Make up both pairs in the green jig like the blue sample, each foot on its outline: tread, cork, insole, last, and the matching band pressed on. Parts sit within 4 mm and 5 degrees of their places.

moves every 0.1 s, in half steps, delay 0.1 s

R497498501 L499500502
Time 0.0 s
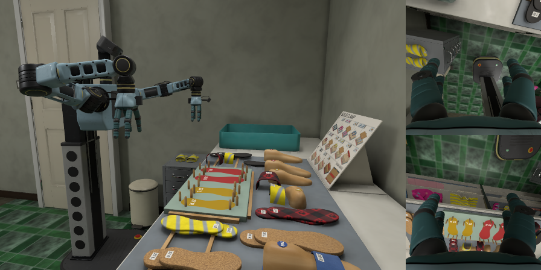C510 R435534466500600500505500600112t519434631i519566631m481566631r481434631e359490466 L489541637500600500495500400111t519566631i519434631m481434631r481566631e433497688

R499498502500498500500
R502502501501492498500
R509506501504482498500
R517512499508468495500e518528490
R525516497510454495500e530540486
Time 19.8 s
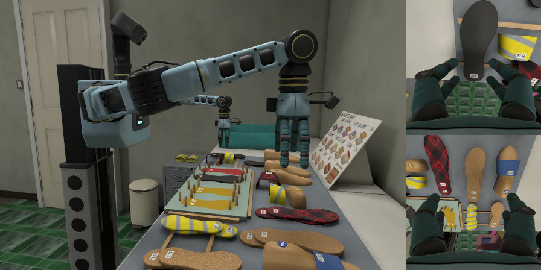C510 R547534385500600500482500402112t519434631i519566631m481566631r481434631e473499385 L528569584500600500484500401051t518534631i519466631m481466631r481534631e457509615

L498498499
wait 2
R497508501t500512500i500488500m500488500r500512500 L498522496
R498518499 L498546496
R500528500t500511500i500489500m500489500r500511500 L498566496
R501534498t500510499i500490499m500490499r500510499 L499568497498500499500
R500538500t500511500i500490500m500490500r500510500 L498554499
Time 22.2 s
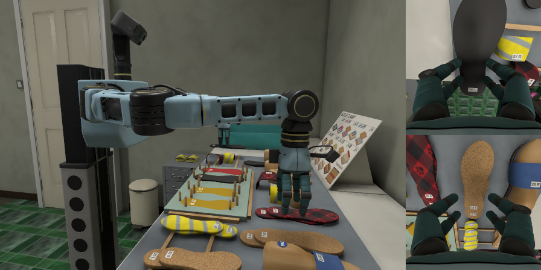C510 R550563385500600501483501401050t519467631i519533631m481533631r481467631e473511384 L528567581501600499485500401038t518528631i519473631m481473631r481525631e458508615

R498518499 L480440372
R498510499 L475468358e570476463
R497506501 L474488352
L473504349499500502500
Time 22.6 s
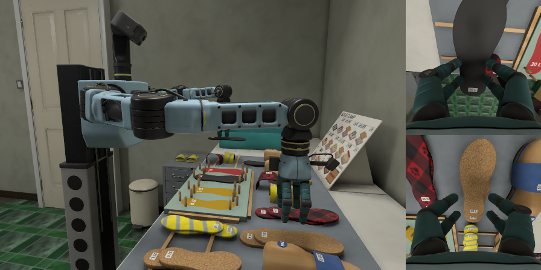C510 R550567385500600501484501401050t519467631i519533631m481533631r481467631e473512385 L525555562501600500484500401038t518528631i519473631m481473631r481525631e466505611

L473512349
L473518349
L473520349
L475522355e583492408
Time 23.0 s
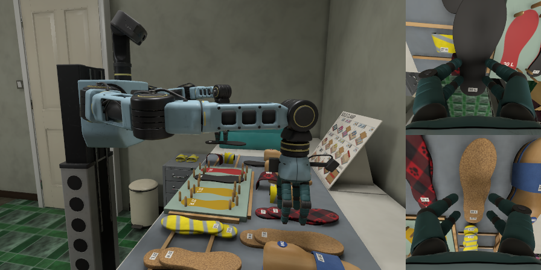C510 R550568385500600501484501401050t519467631i519533631m481533631r481467631e473512384 L521556538500600501484501401038t518528631i519473631m481473631r481525631e479502602

L476524368
L480530396
L484536427
L490534459
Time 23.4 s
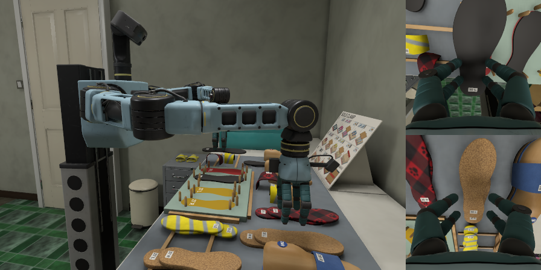C510 R550568385500600501484501401050t519467631i519533631m481533631r481467631e473513384 L517560516500600501484501401038t518528631i519473631m481473631r481525631e492502587

L495528481
L498518496
L498510499
hold
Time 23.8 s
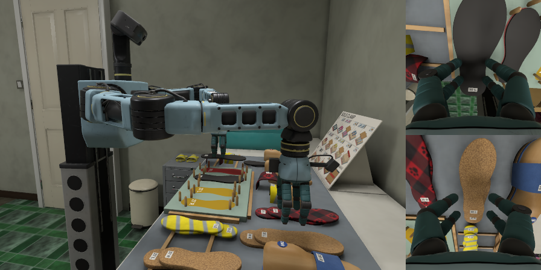C510 R550568385500600501484501401050t519467631i519533631m481533631r481467631e473513384 L517565510500600500484500401038t518528631i519473631m481473631r481525631e494504583

L497502501
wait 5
L498500503
hold
hold
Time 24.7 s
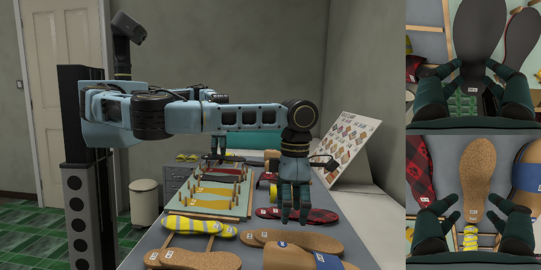C510 R550568385500600501484501401050t519467631i519533631m481533631r481467631e473513384 L516566510500600500484500401038t518528631i519473631m481473631r481525631e494504583

hold
R496522502498500499500 L498512503
R494546501 L495528504
R493564500 L495540504
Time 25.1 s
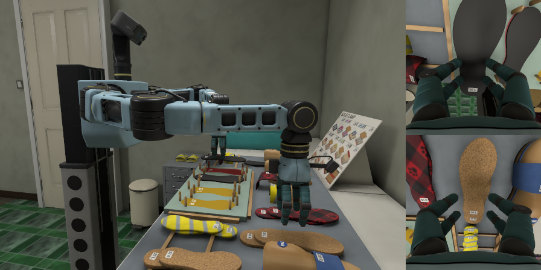C510 R550569385500600500484500401050t519467631i519533631m481533631r481467631e473513384 L516567510500600500484500401038t518528631i519473631m481473631r481525631e494504584

R493566500 L496546502
R494554501 L497546501
R496536502t500506500i500494500m500494500r500506500 L499544502
R496518502498502499500t500502500i500496500m500496500r500504500 L497536501
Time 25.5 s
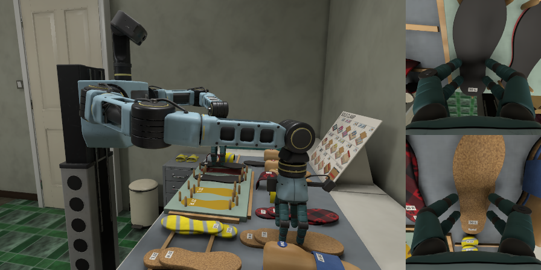C510 R549580385500600500484500401050t519467631i519533631m481533631r481467631e472517384 L516574511500600500484500401038t518528631i519473631m481473631r481525631e494507583

Rt500509498i500485497m500485497r500515497 L499528502
R496504502t500517495i500473492m500474492r500526492 L497518501
Rt500523493i500467487m500467487r500533487 Lt500479493m500531487
Rm500470488r500531488 Lt500485496i500524492m500523492r500478492
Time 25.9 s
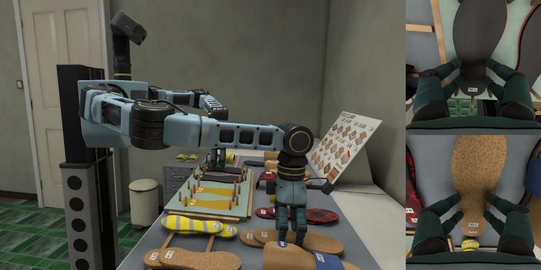C510 R549581385501600499483499402041t519472630i519529631m481526630r481473630e472518384 L516579511500600500484500401038t518528631i519473631m481473631r481525631e495510583

R497502501 L499496502t500497499i500507498m500506498r500495498
R497498501 L501482503502498501500t500505500i500495500m500494500r500507500
R497492501 L504464505500492500500t500507500i500493500m500492500r500509500
R497476505 L515446509500474500500t500507501i500492501m500491501r500510501
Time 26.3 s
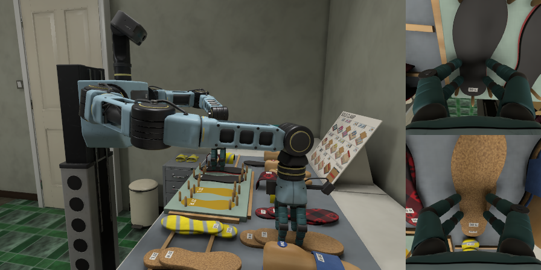C510 R549581385500600499483499402041t518472630i519529631m481527630r481473630e472518385 L516578511500600500485500401041t518529630i519472631m481472630r481527630e495510583

R493458515 L527440517500452500500t500503501i500495501m500495501r500506501
R487442544 L543448526500430500500i500498500r500502500
R480434574 L553462533500414500500t500499500i500501500m500501500e495482509
R470444609 L558476536500406500500t500494499i500510499m500510499r500490499e497488505
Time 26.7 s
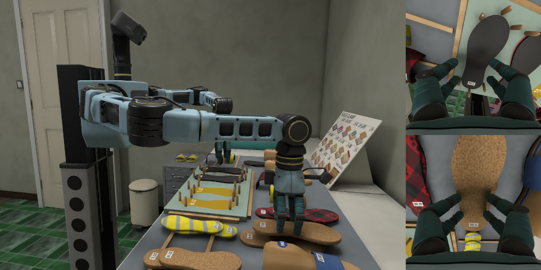C510 R548574389501600499483499402041t518472630i519529631m481527630r481473630e471516383 L521569514500600500513500401052t518534631i519466631m481466631r481534631e494506585

R463458632 L560488537500402500500t500497500i500503500m500504500r500497500e498492503
R458474648 L560494537500400500500t500491498i500513497m500513498r500487498e501498498
R455482653 L560494537501400498500t500500501i500498500m500498500r500501500e503500495
R455486656502498501500 L560494537501400498500t500501500e504500493
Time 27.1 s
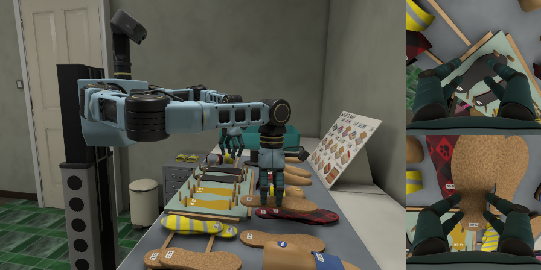C510 R543568410501600498483499402041t518472630i519529631m481527630r481473630e470513382 L532567519499600500564500423037t518528630i519474630m481474630r481526630e493505585

R455488656 L560494537501402498500r500505501e506500490
R455490656 L561494535501402498500e507500488
R455490656 L561492535501402498500i500499500e509500485
R455490656 L561492535501400498500e507494485
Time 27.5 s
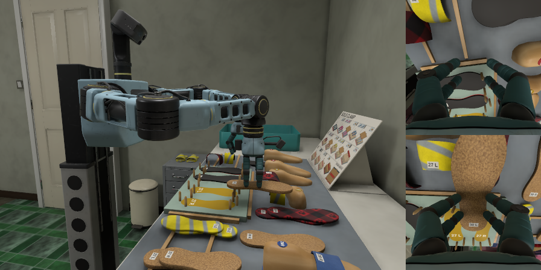C510 R536566435501600499483499401041t518472630i519529631m481527630r481473630e475513387 L542566525500600500595500470044t518530631i519470631m481470631r481530631e494505585

R456490654 L558494536501400498500
R456488654502500501500 L559494534501400498500
R457488652 L559492534501402498500
R456490654 L561494535500402500500
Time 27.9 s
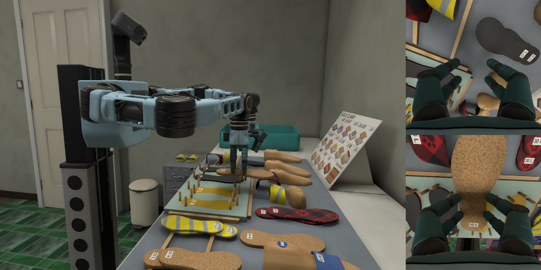C510 R529564461501600499483499401041t518472630i519529631m481527630r481473630e483514398 L552565531500600500596500527044t518530631i519470631m481469631r481530631e495504582

R456490651 L559494534499402497500
R456490651 L559494534501400498500
R457490650 L559492534501400498500
R458492643 L557494533501404498500
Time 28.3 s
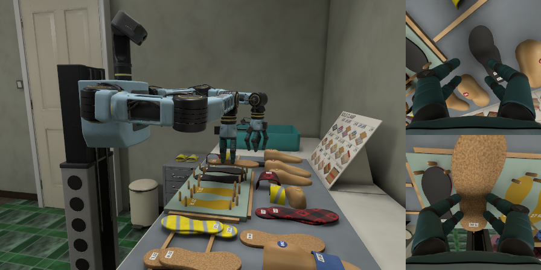C510 R523563486500600498483499401041t518472630i519529631m481526630r481473630e490514415 L563564537499600500566501575044t518530631i519470631m481469631r481530631e497504578

R461496631 L552500530501412498500
R468506605 L540512523501430498500
R477518575 L528522515501450498500
R486524541 L515526507501472498500
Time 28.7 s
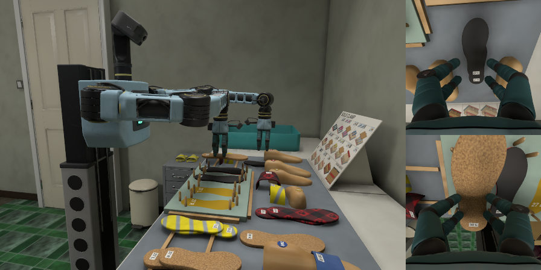C510 R517563507500600498483498401041t518472630i519529631m481526630r481473630e492513434 L571565542499600500524501597044t518530631i519470631m481469631r481530631e500506570

R492524516 L506522501
R496518502 L500516500501496498500
R498510499
L496504500
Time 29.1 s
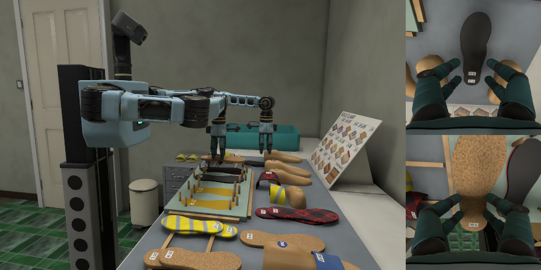C510 R516567511500600499483499401041t518472630i519529631m481526630r481473630e492515439 L573569543500600500515500599044t518530631i519470631m481469631r481530631e501508568

hold
hold
hold
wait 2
R498500496 L497496498
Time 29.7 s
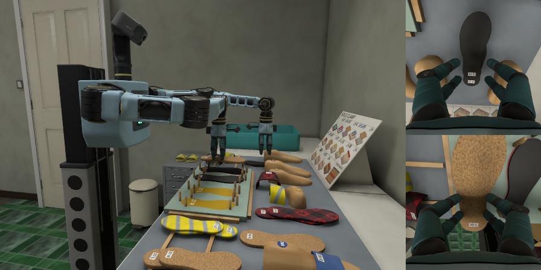C510 R516567511501600499483499401041t518472630i519529631m481526630r481473630e492515439 L573569543500600500515500599044t518530631i519470631m481469631r481530631e501508568

R499498494 L496496495
hold
hold
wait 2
R498510496502500501500 L495522497
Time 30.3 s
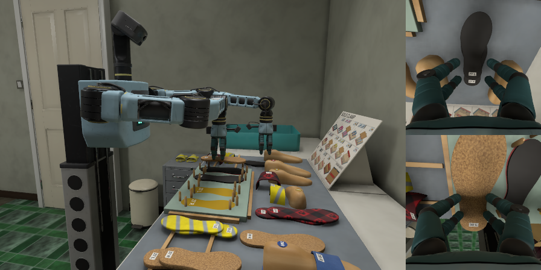C510 R516567511501600499483499401041t518472630i519529631m481526630r481473630e492515438 L573569542500600500515500599044t518530631i519470631m481469631r481530631e501508568

R497524493 L496546495
R497540493 L494564494
R499546494 L497566493
R499542497 L496554495
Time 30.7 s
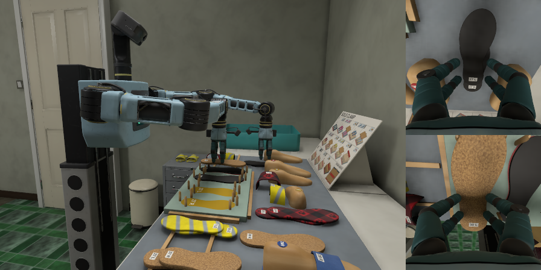C510 R516571510500600500483500401041t518472630i519529631m481526630r481473630e492516437 L573577542500600500515500599044t518530631i519470631m481469631r481530631e501511567

R498532499 L495536497t500494500i500506500m500506500r500494500
L496518500t500498500i500503500m500503500r500497500
R497510498t500521494i500468488 Lt500491498i500514497m500513497r500486497
Rt500515496i500476492m500478493r500522493 L497504498t500483495i500525492m500525492r500475492
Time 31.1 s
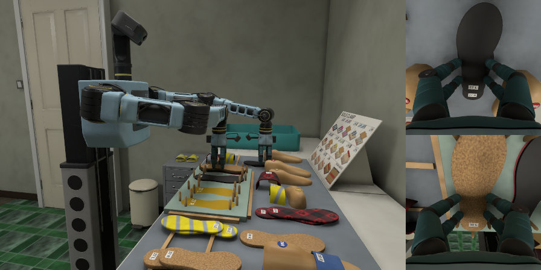C510 R516577510500600500483500401041t518472630i519529631m481527630r481473630e492519438 L573582542500600500516500599039t518528631i519472631m481472631r481527631e501514566

R499498497t500503500i500492499m500494499r500506499 Lt500478492i500533486m500532487r500468486
R500482496t500495501i500504501m500506501r500495501 Lt500479493i500530487r500471487
R501466487t500494501i500505501m500508501r500493501 L498502496
R507450462t500494501i500507501m500509501r500492501 L498498496
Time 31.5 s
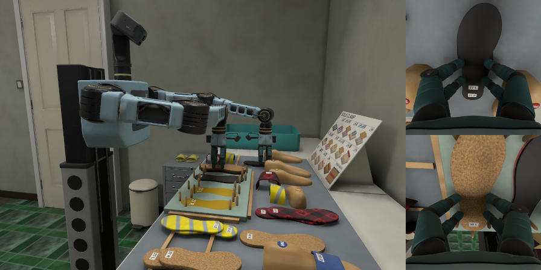C510 R516576510500600500483500401042t518470631i519529631m481528631r481472631e492519437 L573582542500600500516500599032t518526630i519477630m481477630r481523630e501514566

R512442435500502500500t500497500i500504500m500505500r500495500 L498492496
R518450406r500498500 L496476495
R520464388499504502500 L492454490500506500500
R521478379 L477430476498522499500
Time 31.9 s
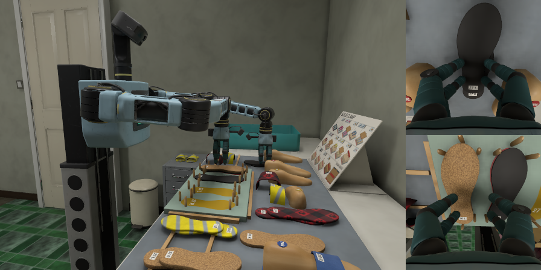C510 R519567499500600500483500402052t518466631i519534631m481534631r481466631e492515429 L573581541500600500516500599032t518525630i519477630m481477630r481523630e501514566

R521488374499504502500 L463418458500544500500
R522494373499504502500 L445422433500568500500
R522498373 L431436415500588500500
R522498373500504500500 L421456399499602502500
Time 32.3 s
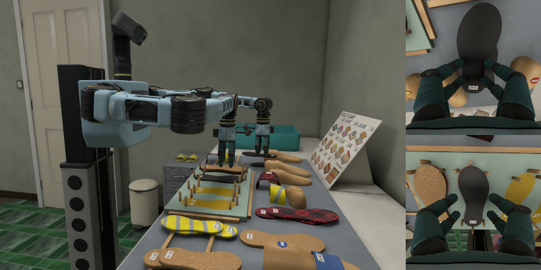C510 R523565479500600500480500402052t518466631i519534631m481534631r481466631e489514412 L567569534501600500541500591032t518525630i519477630m481477630r481523630e500508571

R522498373 L415472393499610502500
R522496373498504499500 L412482391499614502500e505488484
R524496374 L410488390500614500500e508490476
R523498375497504501500 L410490390500614500500e510488464
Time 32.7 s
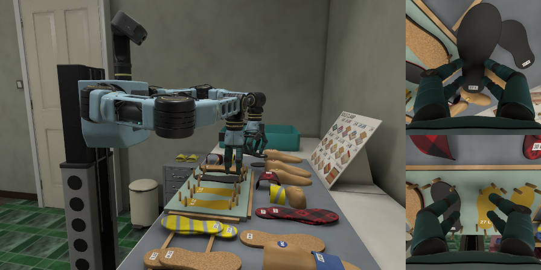C510 R527565458500600501479501402052t518466631i519534631m481534631r481466631e483514397 L554564517500600500586500551032t518525630i519477630m481477630r481523630e499504572

R523498375 L411492389500614500500
R523498375500504500500 L412492391499614502500
R523496375500504500500 L414492392499614502500
R523498375498504499500 L414492392499612502500
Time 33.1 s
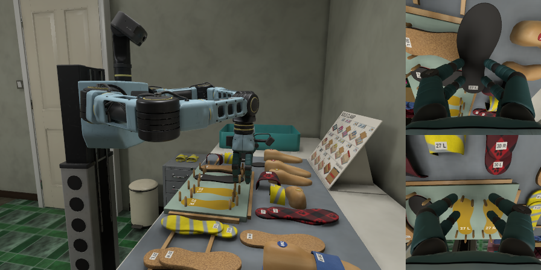C510 R531565437499600501477500403052t518466631i519534631m481534631r481466631e475514387 L539563498500600500599500488032t518525630i519477630m481477630r481523630e501503566

R523496375498504499500 L414492392500612500500
R522496377498504499500 L414492392500612500500
R522496377 L413492394500612500500
R522498377498504499500 L413492394499612502500
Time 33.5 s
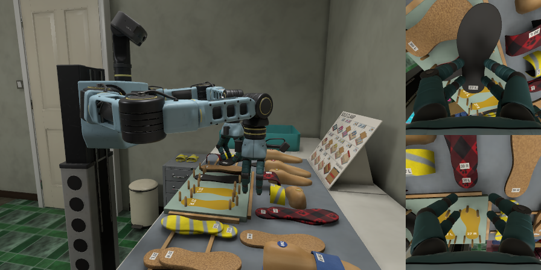C510 R535564416499600501475501403052t518466631i519534631m481534631r481466631e468513380 L525562480500600500572500430032t518525630i519477630m481477630r481523630e503502555

R524498378e484492488 L414492395499612502500
R523500380498504499500e493488493 L418494400497606501500
R520504388e501492498 L427498410497598501500
R515514411 L440510430498576499500
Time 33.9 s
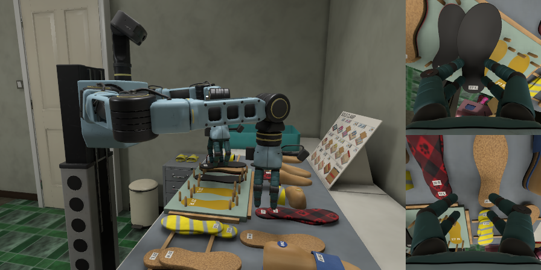C510 R539565395499600501473501404052t518466631i519534631m481534631r481466631e465512377 L512561463500600500517500401032t518525630i519477630m481477630r481523630e502502540

R511524436498502499500 L456520449498556499500
R507526466 L475524473498532499500
R503524488 L489524488
R500514500 L496518500
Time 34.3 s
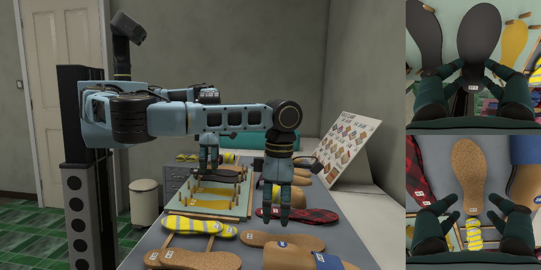C510 R541568385499600501472501404052t518466631i519534631m481534631r481466631e465513377 L505564454500600500485500401032t518525630i519477630m481477630r481523630e500504531

R498508503
hold
hold
hold
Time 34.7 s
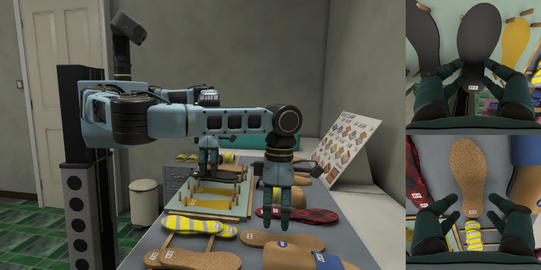C510 R541570384500600500472500404052t518466631i519534631m481534631r481466631e465513377 L505566454500600500484500401032t518525630i519477630m481477630r481523630e500505531

L499500502
hold
R498498503
R499496506
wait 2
R498498503
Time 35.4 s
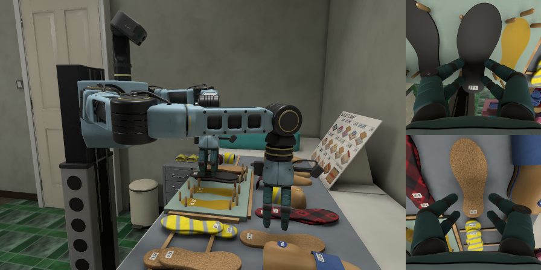C510 R541570385500600500472500404052t518466631i519534631m481534631r481466631e465513377 L505566454500600500485500401032t518525630i519477630m481477630r481523630e500506531

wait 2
R496522502 L497512505
R495544504 L496526510502500501500
R493564503498500499500 L496540510
R493566503 L499546506
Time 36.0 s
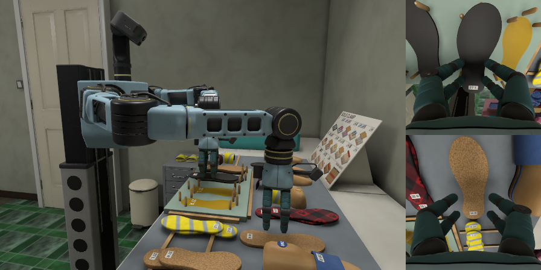C510 R541573385499600500472500404052t518466631i519534631m481534631r481466631e465514378 L505567454500600500485500401032t518525630i519477630m481477630r481523630e500506531

R493554503 L498548503
R496536502t500506500i500494500m500494500r500506500 L496544502
R496518502t500502500i500497500m500497500r500503500 L496536502
Rt500509498i500486497m500486497r500514497 L498528503
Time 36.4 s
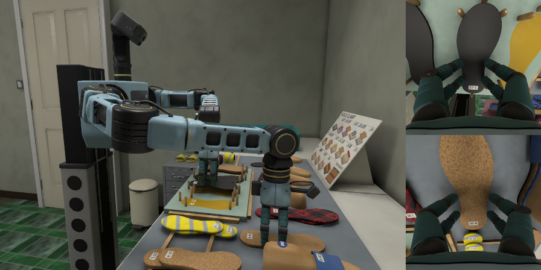C510 R541583385500600500472500404050t518467631i519533631m481534631r481467631e465518378 L505575455500600501485501401032t518525630i519477630m481477630r481523630e500510530

Rt500517496i500474492m500474493r500526492 L499516502
Rt500523493i500466487m500467488r500534487 L499510502i500528488m500528488r500472488
Ri500468487m500469488 L499502502t500485496i500521493m500520493r500479493
L499496502t500496500i500505499m500505499r500495499
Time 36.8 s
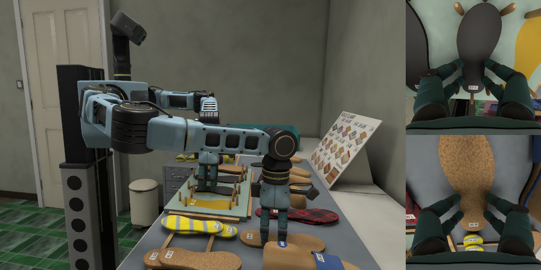C510 R541583385500600500472500404040t518471630i519528630m481527630r481473630e465518378 L504579455500600501485500401032t518525630i519477630m481477630r481523630e500512530

R497498501 L501480506500496500500t500504501i500494501m500494501r500507501
R497492501 L505462510500490500500t500506501i500492501m500492501r500509501
R497474501 L520444529500474500500t500507501i500491501m500490501r500510501
R497454505 L534434552498454499500t500503500i500495500m500495500r500505500
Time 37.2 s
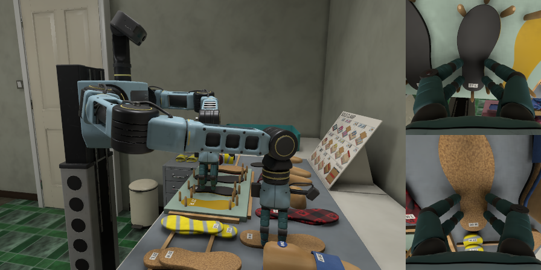C510 R540583385500600500472500404040t518471630i519528630m481527630r481473630e465518378 L505577455500600501487501401037t518528631i519474631m481474631r481526631e500511531

R491426525 L550438575500430500500m500498500r500502500
R484412549 L561450595500414500500
R472418586 L568464603500404500500
R461438620 L573472606500400500500i500501500
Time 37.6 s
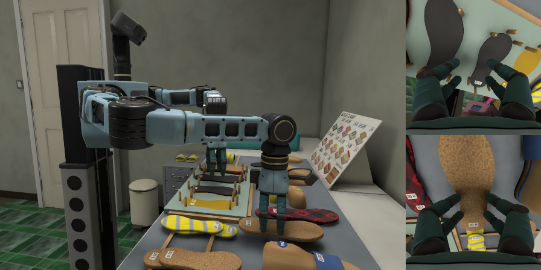C510 R540573388500600500472500404040t518471630i519528630m481527630r481473630e464515377 L512567465500600500520500402045t518531631i519469631m481469631r481531631e502506542

R453460645 L573478606502398501500
R448476656 L572480608502398501500
R448484660 L572480608503400499500
R447488662e541498532 L572480608503400499500
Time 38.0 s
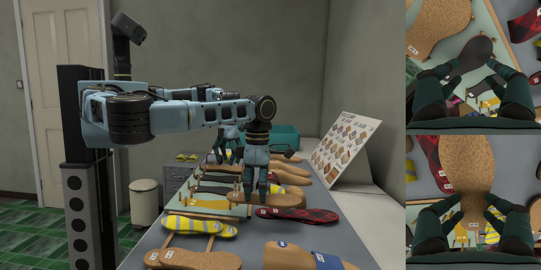C510 R533565409501600499472499404040t518471630i519528630m481527630r481473630e464513377 L525563483499600499571500429045t518531631i519469631m481469631r481531631e502503556

R447490662 L572480608503398499500
R447490662 L574480609500398500500
R447490662502498501500 L574480609501398498500
R447490662 L574480609501400498500
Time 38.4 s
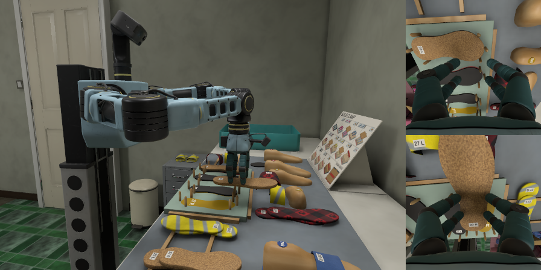C510 R525564435501600499472499404040t518471630i519528630m481527630r481473630e471513382 L537560501499600500598501480044t518531631i519470631m481469631r481531631e500502568

R447490662 L572480608503400499500
R446490659 L573480606500398500500
R450492650 L571480605501398498500
R453496636 L571480605501398498500e496490510
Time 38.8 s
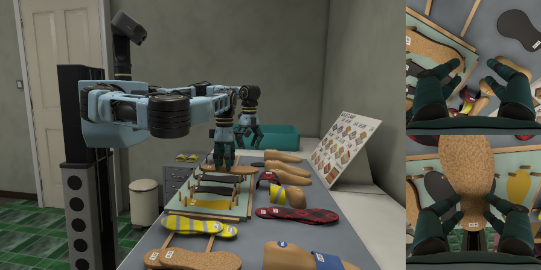C510 R517562462500600499472499404040t518471630i519528630m481527630r481473630e481513395 L550557518499600500593501538044t518531631i519470631m481469631r481531631e498501575

R462508606 L571480605503400499500
R473522575 L572478604501400498500
R485528540 L566480595501408498500
R492526516 L557482582501420498500
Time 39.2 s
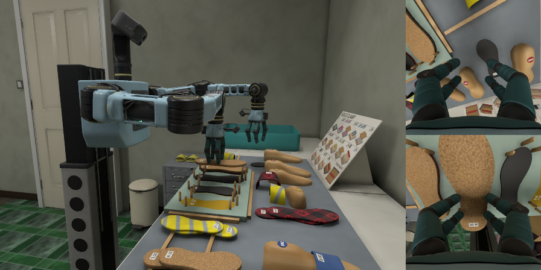C510 R511563482500600499473499404040t518471630i519528630m481527630r481473630e488514409 L562553536499600500556501583044t518531631i519470631m481469631r481531631e497500576

R495518504 L542486561503440499500
L527490540503458499500
R497504498 L514494523503476499500
hold
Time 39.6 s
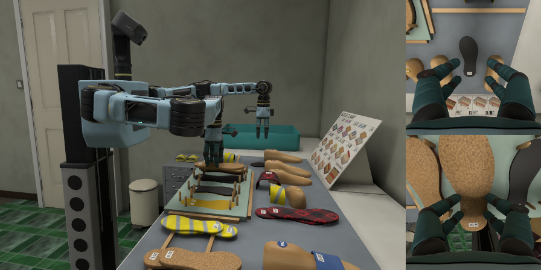C510 R510567484500600499472499404040t518471630i519528630m481527630r481473630e489516411 L571551548499600500520501598044t518531631i519470631m481469631r481531631e498500573

hold
hold
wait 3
R499500497
R499500494
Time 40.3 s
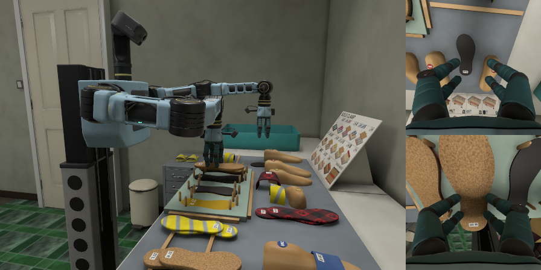C510 R510567484500600499472499404040t518471630i519528630m481527630r481473630e489516411 L572551550499600500515500599044t518531631i519470631m481469631r481531631e499500572

hold
hold
hold
hold
R498514499500498500500
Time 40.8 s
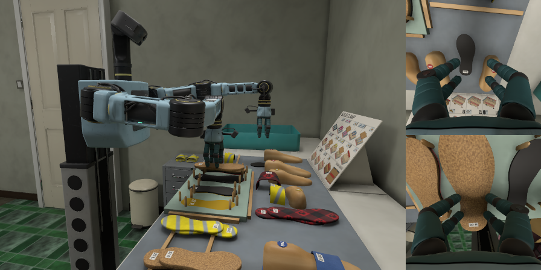C510 R510567483500600499472499404040t518471630i519528630m481527630r481473630e488516410 L572551550499600500515500599044t518531631i519470631m481469631r481531631e499500572

R498530499
R498544499502498501500
R498546499
R497538498
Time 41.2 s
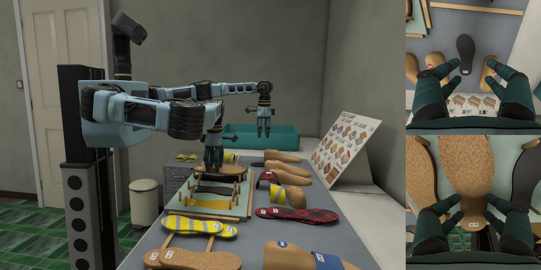C510 R510572483500600500473500404040t518471630i519528630m481527630r481473630e488518410 L572551550499600500515500599044t518531631i519470631m481469631r481531631e499500572

R497528498
R498518499
Ri500468488m500470489
Rt500515496i500476493m500478493r500522493
